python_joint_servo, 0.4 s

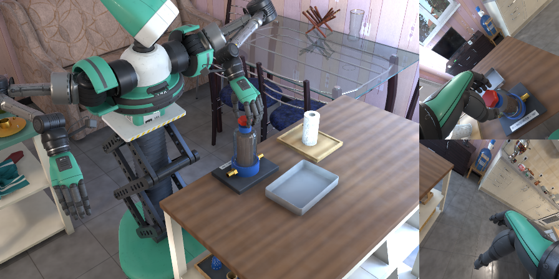R joints 80 120 -65 131 -96 58 -147, 369 -449 211, 0 1 -100, 97 -25 0, 96, tips 15 -12 123, 21 106 124, 4 106 125, -13 107 122, -28 104 102. L joints 144 56 -119 136 79 -68 74, 419 122 233, 0 1 -100, -99 12 0, 54, tips 15 -12 124, 21 -82 126, 4 -81 125, -13 -82 122, -27 -84 109. Torso joints 229. Base. Camera 1259 -701 968, -64 52 -57, 65 76 -5
right.servo_j([1.388, 2.093, -1.136, 2.292, -1.682, 1.011, -2.560])
right.gripper.move(0.096)
right.move_thumb(0.015, -0.012, 0.123)
right.move_index(0.021, 0.106, 0.124)
right.move_middle(0.004, 0.106, 0.125)
right.move_ring(-0.013, 0.107, 0.122)
right.move_little(-0.028, 0.104, 0.102)
left.servo_j([2.513, 0.979, -2.075, 2.374, 1.376, -1.184, 1.300])
left.gripper.move(0.054)
left.move_thumb(0.015, -0.012, 0.124)
left.move_index(0.021, -0.082, 0.126)
left.move_middle(0.004, -0.081, 0.125)
left.move_ring(-0.013, -0.082, 0.122)
left.move_little(-0.027, -0.084, 0.109)
torso.move(0.229)
base.move(0.000, 0.000, 0.000)

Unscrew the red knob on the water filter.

right.servo_j([1.390, 2.094, -1.132, 2.292, -1.679, 1.015, -2.561])
left.servo_j([2.403, 1.169, -2.032, 2.245, 1.801, -0.918, 0.140])
left.move_thumb(0.015, -0.013, 0.124)
torso.move(0.228)
